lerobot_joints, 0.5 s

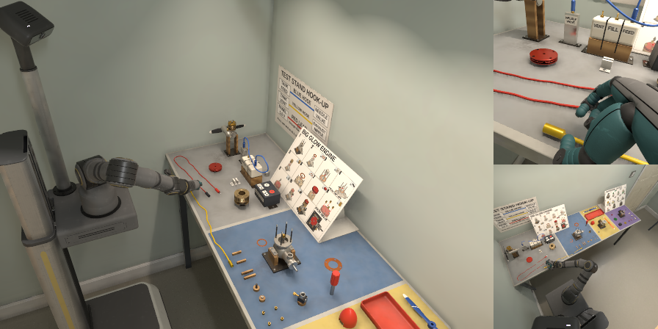R joints 76 59 59 135 -22 -8 -6, 431 54 27, 1 61 -79, 100 -1 1, 15, tips 14 20 91, 14 59 91, 5 37 62. Torso joints 575. Base. Camera 68 -1290 1108, 35 75 -57, 91 -41 2
{"j1.pos": 76.2, "j2.pos": 59.2, "j3.pos": 58.8, "j4.pos": 134.5, "j5.pos": -21.6, "j6.pos": -7.9, "j7.pos": -6.2, "grip.pos": 18, "thumb_x.pos": 13.5, "thumb_y.pos": 20.3, "thumb_z.pos": 90.7, "index_x.pos": 14.0, "index_y.pos": 59.1, "index_z.pos": 91.1, "middle_x.pos": 5.5, "middle_y.pos": 36.6, "middle_z.pos": 62.5, "t1.pos": 574.5, "forward.pos": 0.0, "left.pos": 0.0, "turn_left.pos": 0.0}

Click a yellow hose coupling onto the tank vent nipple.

{"j1.pos": 68.0, "j2.pos": 62.8, "j3.pos": 53.3, "j4.pos": 132.0, "j5.pos": -21.3, "j6.pos": -13.3, "j7.pos": -7.2, "grip.pos": 16, "thumb_x.pos": 14.6, "thumb_y.pos": 21.3, "thumb_z.pos": 90.2, "index_x.pos": 13.9, "index_y.pos": 58.0, "index_z.pos": 91.1, "middle_x.pos": 4.5, "middle_y.pos": 36.6, "middle_z.pos": 62.5, "t1.pos": 574.5, "forward.pos": -0.1, "left.pos": 0.0, "turn_left.pos": 0.0}
